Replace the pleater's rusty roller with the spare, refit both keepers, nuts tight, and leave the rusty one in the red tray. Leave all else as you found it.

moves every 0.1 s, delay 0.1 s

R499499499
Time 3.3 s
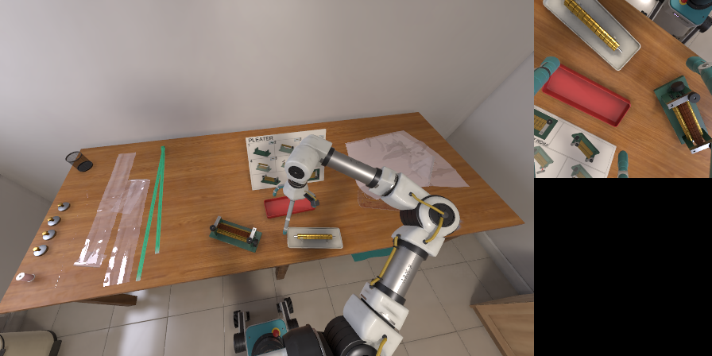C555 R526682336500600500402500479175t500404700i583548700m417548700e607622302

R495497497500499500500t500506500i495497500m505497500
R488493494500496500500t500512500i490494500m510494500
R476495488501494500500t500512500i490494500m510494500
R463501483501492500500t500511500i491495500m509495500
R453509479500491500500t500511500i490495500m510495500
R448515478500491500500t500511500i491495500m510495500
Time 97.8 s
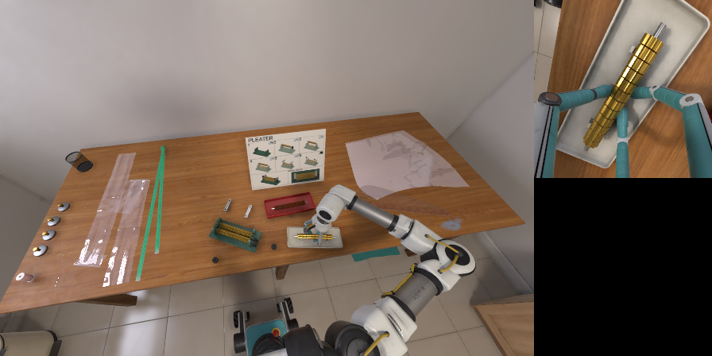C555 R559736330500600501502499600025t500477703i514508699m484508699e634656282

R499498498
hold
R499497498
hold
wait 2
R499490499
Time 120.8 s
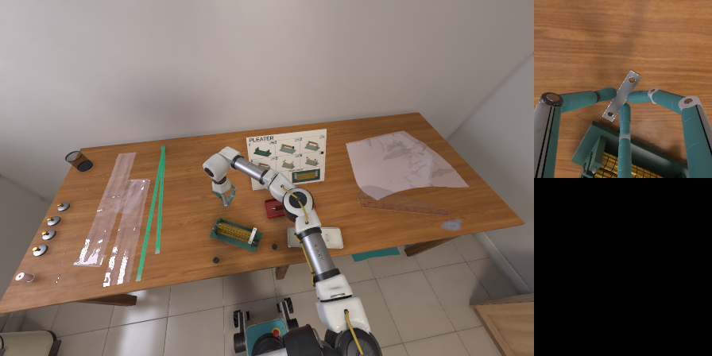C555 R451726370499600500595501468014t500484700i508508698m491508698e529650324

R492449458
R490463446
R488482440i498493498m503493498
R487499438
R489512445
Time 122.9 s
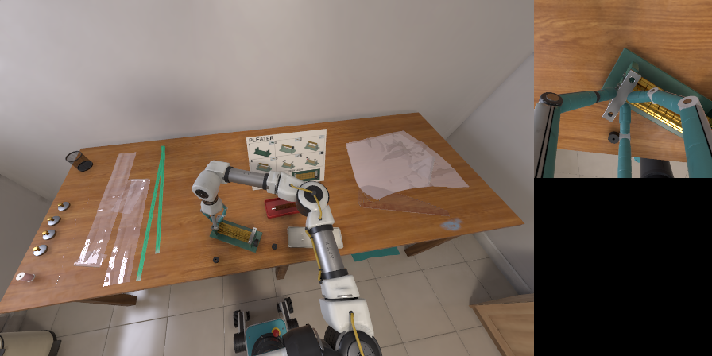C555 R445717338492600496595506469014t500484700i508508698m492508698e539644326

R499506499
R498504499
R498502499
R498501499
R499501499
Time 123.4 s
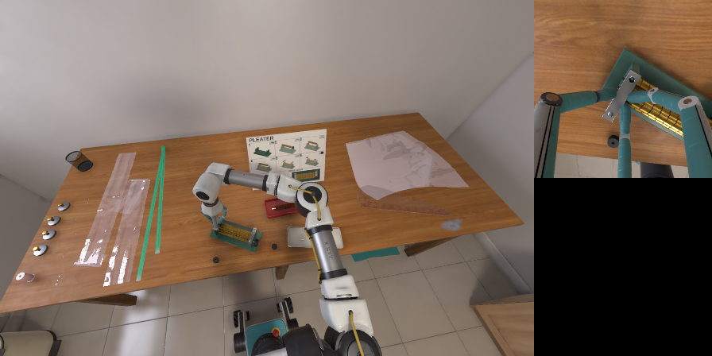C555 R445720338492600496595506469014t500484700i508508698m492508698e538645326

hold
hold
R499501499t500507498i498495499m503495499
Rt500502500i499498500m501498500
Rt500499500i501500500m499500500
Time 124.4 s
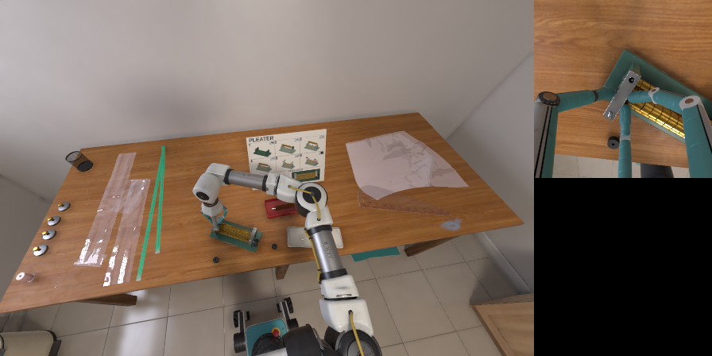C555 R444721338492600496595506469019t500481700i509510698m489510698e538645326

Ri516505501m490503501
Ri508502501
Ri501500501m497501501
Rt500501499i498499500
Rt500501500m499500500
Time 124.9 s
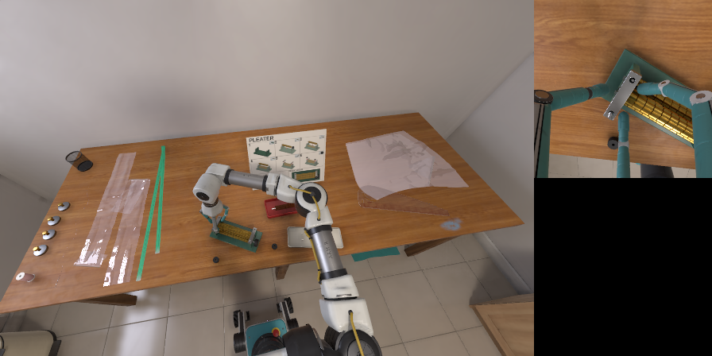C555 R444721338492600496595507469039t500474700i523513699m478513699e538645326

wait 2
R499491498503500496500t500498500i502501500m498501500
R498484497505499492500
R497477496505494492500
R498477492503488495500m499500500
R500479481501474498500
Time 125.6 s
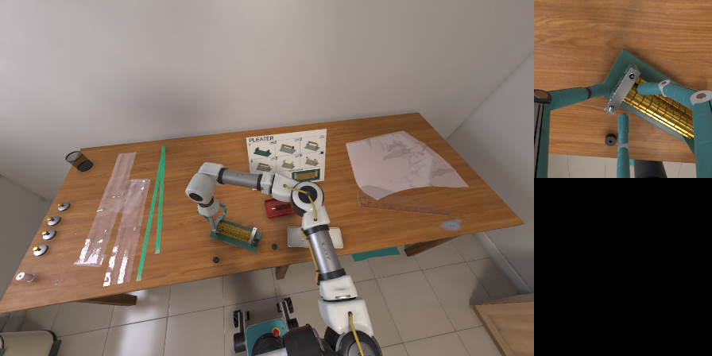C555 R445715337499600501597501474043t500472700i524514699m476514699e534640324

R501482465500459499500
R500488449500447499500
R500496438500441500500
R500509435500440500500e498506501
R500521437500442500500e494511501
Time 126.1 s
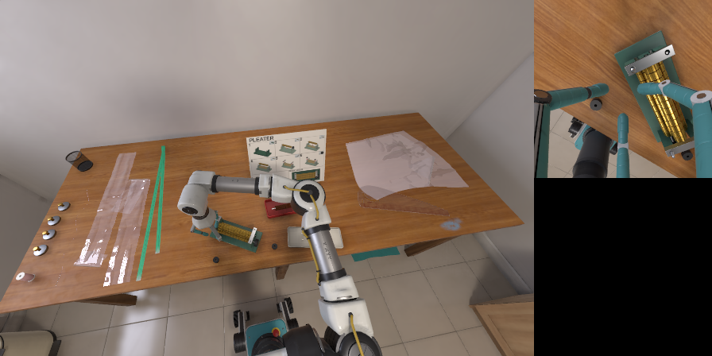C555 R445712318499600501590500543043t500472700i524514699m476514699e534638324

R500535447500448499500
R500544458499456499500
R500545474499468500500
R500538485499479500500
R500524493500489500500
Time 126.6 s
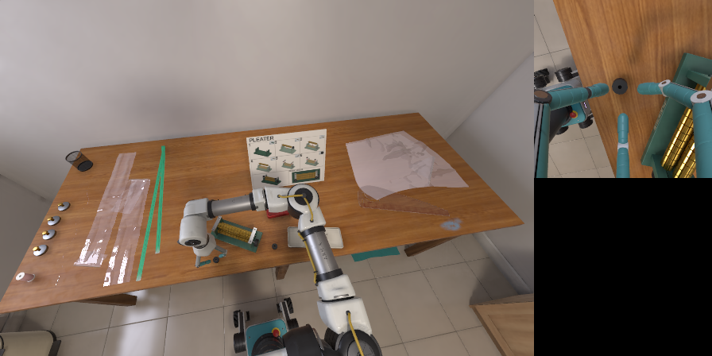C555 R445728302499600500551500586043t500472700i524514699m476514699e531647325

R500512497500495500500
hold
R499500499
hold
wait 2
R499507499
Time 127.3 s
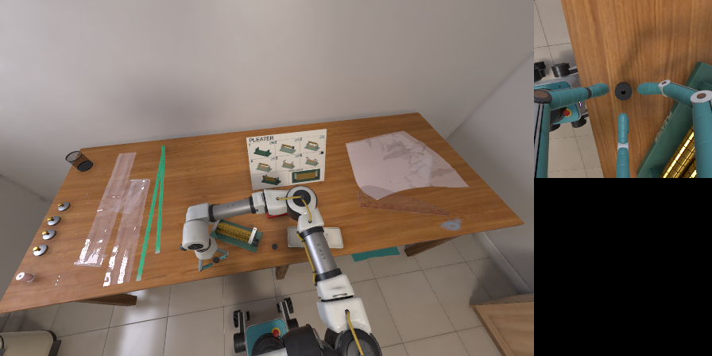C555 R445731302499600500547500588043t500472700i524514699m476514699e531649325

R499515499
R499521499500501499500
R499520499
R500514499
hold
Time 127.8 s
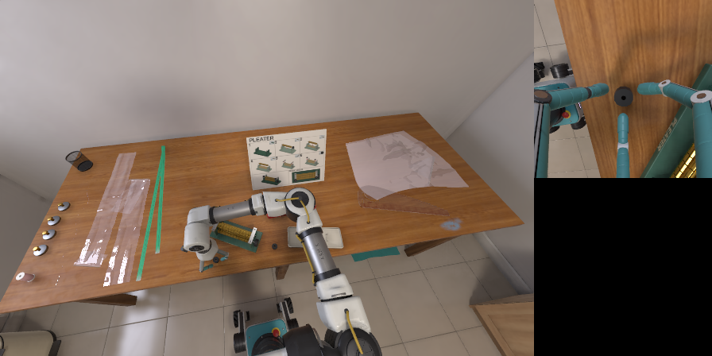C555 R445737301500600500547500588043t500472700i524514699m476514699e530652325

hold
R499500499
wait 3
Rt500503500i498499500m502499500
Rt500509500i493496500m507496500
Rt500513500i490494500m510494500
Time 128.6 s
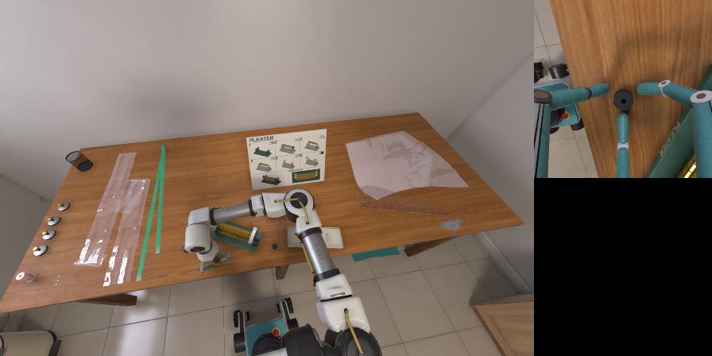C555 R445739302500600500548500588041t500474700i524514699m477514699e530653325

Rt500511500i490494500m510494500
Ri496498500m504497500
Rt500503499i497498499m504498499
Rt500510496i489493495m511494495
Rt500515494i481488492m519489492
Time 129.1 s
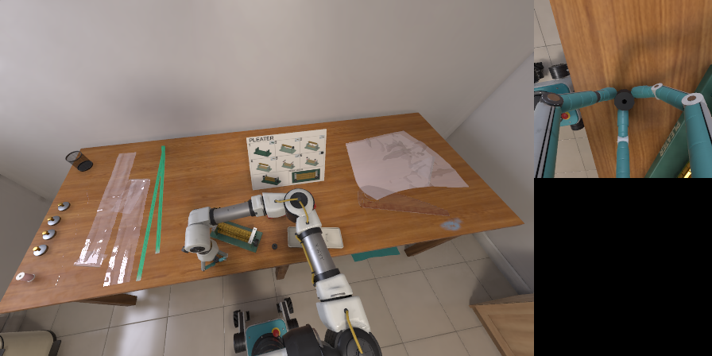C555 R445738302500600500548500588022t500484700i516510700m484509700e530653325

Rt500517494i479487491m520488491
Rt500515494i479487491
R499497499
R499491499i478487491
R499482500500498500500i479487491
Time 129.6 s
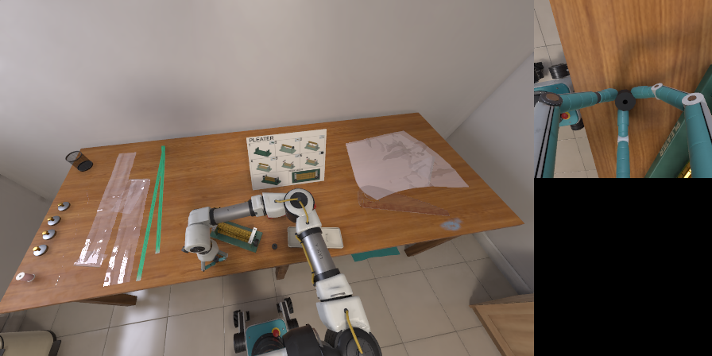C555 R445738302500600500548500588020t500486698i516509699m486508699e530653325

R500471501500494500500
R500462504500487500500
R498452512500476500500
R497446522500465500500
R495447537500452500500t500514495m520490492
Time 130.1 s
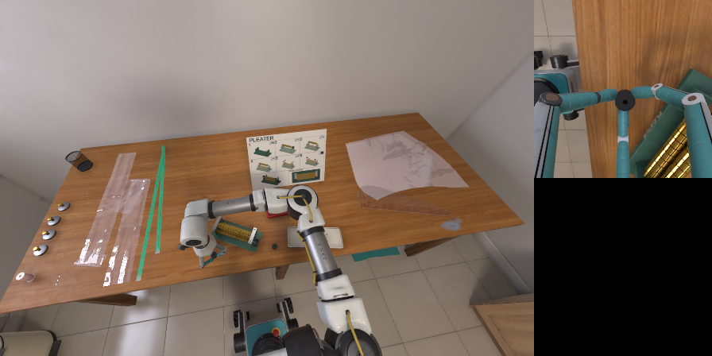C555 R445722305500600500526500597019t500486698i516509699m486508699e532645325

R494456547500442500500
R493470555501436500500
R493484556501434500500
R495498547501439500500
R496507534501448500500
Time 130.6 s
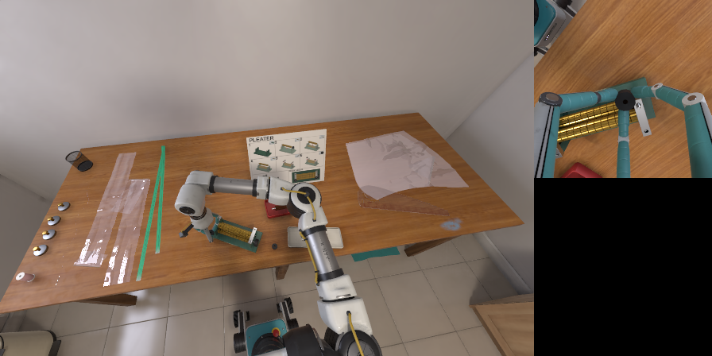C555 R442710327500600499444500583020t500486698i516509699m486509699e531644324

R497508519501465500500
R498505508
hold
hold
Ri478488491
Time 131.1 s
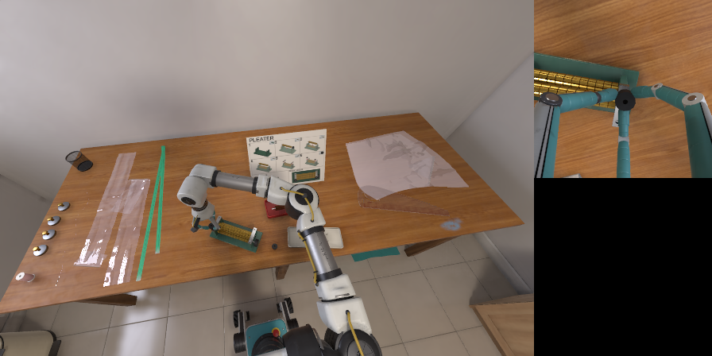C555 R442713332500600500421500562020t500486698i516509699m486509699e531646324

hold
R500501498
R501504498501500499500
R502507498
R501509499
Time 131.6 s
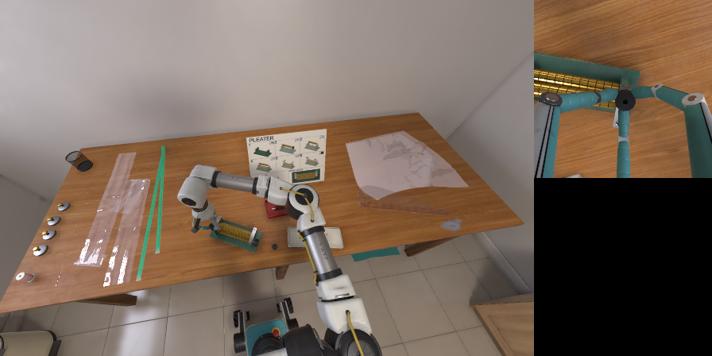C555 R442714331500600500421500562020t500486698i516509699m486509699e531646324

R500509499
R500509499
R500507498
hold
Rt501513496
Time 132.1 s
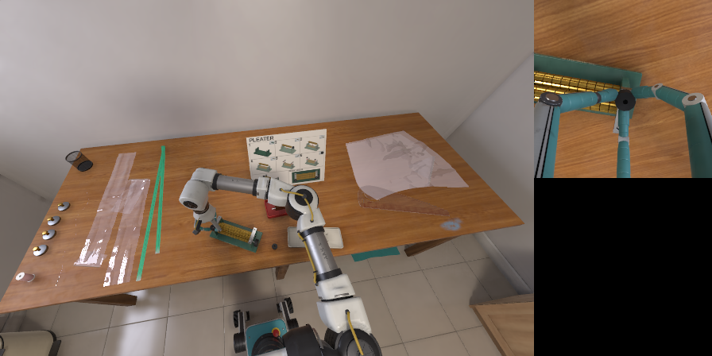C555 R442718331500600501421500562020t500486698i516510699m486509699e531648325

R500500499
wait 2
R499500499500522500500t501521493i468482485m528484487e499499500
R499500498500545500500t501523491i464481482m532482485
R499500498500563500500t501524491i464481482
R498500498500569500500t501524491m532482485
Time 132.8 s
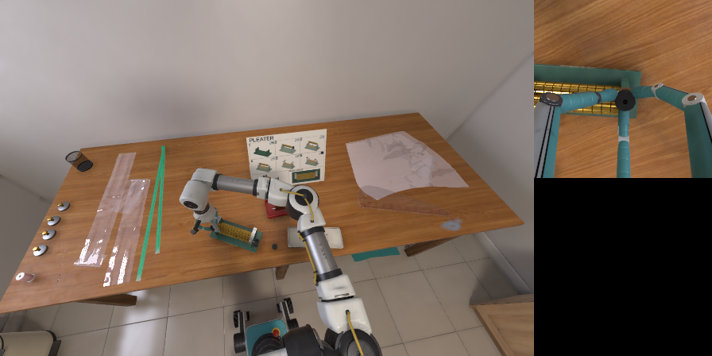C555 R442717331500600500442500581019t500487698i516509699m487509698e531647325

R498500498500571500500
R497500498500571500500t501524491
R497500499500571500500e497494498
R497500499500571500500
R498500499500571500500
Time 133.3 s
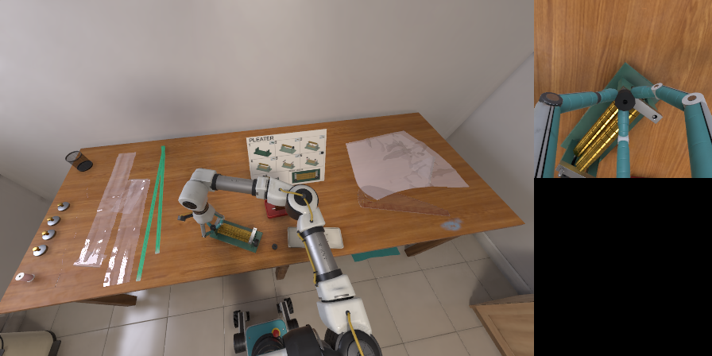C555 R442718331500600500538500593019t500486698i515509699m487508699e530645324

R498500500500571500500
R498500500500571500500
R498500501500571500500
R498500501500571500500
R499500501500572500500
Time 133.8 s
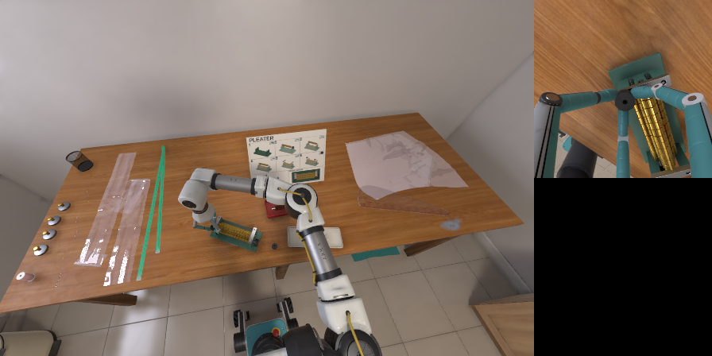C555 R441718332500600500596500527019t500486698i515509699m487508699e530644324

R499500501500572500500t501523491m533484484
R500500501500571500500
R500500501500571500500
R500500501500571500500e501493499
R501500501500571500500
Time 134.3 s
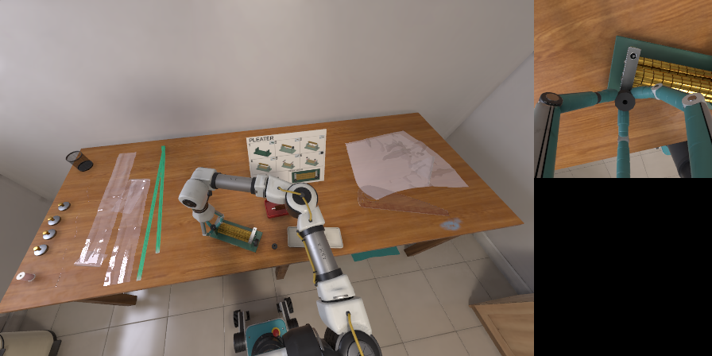C555 R441718332500600499573500432019t500486698i515509699m487508699e530642324

R501500501500571500500
R501500500500571500500
R502500500500571500500
R502500499500571500500
R502500499500571500500
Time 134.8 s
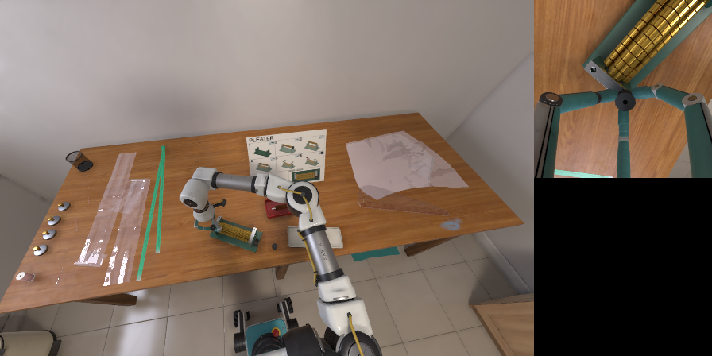C555 R442718333499600500481500402019t500487698i516509699m487509699e530639323

R501500498500571500500
R501500498500567500500e498491498
R501500498500549500500
hold
Rt501522492i464481482
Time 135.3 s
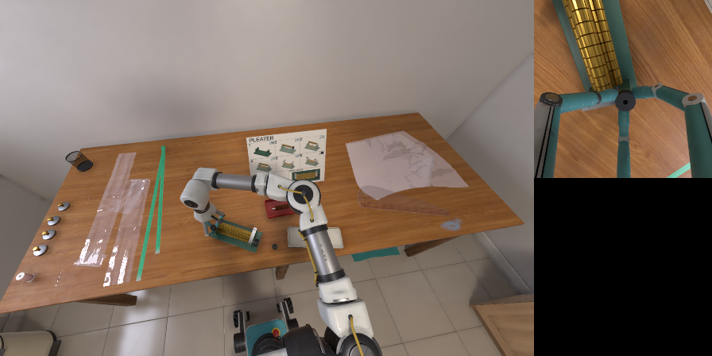C555 R442718332499600500409500459019t500487698i516509699m487509699e531634322

hold
hold
hold
R500500499500498499500t501511497i481490493m517491494
R500500499500496499500t500499500i500500501m500500501
R500500499500491499500i501500500m499500500
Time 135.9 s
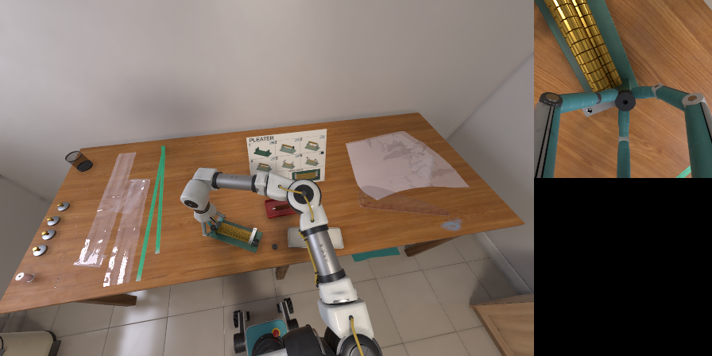C555 R442718332499600500406499467019t500487698i516510699m487509699e531634322

R500500499500483500500t500498500i501500500m499500500
R499500499500465500500t500498500i501500499m499501499
R499499498500447500500t500497500i502500500
R499499498500435500500t500493501i505502500m496503500
R499499498501430500500m495503500
